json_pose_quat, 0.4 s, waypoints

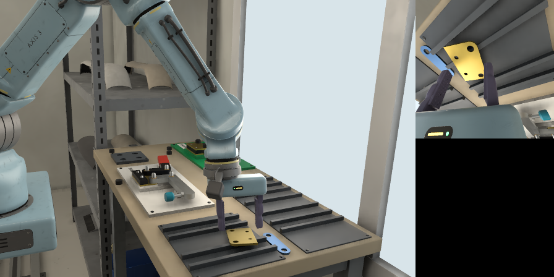R 467 -324 31, 1 -17 -99, -93 37 -7, 58. Base. Camera 160 -897 352, 41 88 -24, 91 -42 3
{"arm": {"position": [0.467, -0.324, 0.031], "rotation": [0.042, 0.559, -0.825, 0.072], "gripper": 0.058}, "base": [0.000, 0.000, 0.000]}

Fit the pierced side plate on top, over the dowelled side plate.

{"arm": {"position": [0.470, -0.325, 0.013], "rotation": [0.047, 0.559, -0.825, 0.069]}}
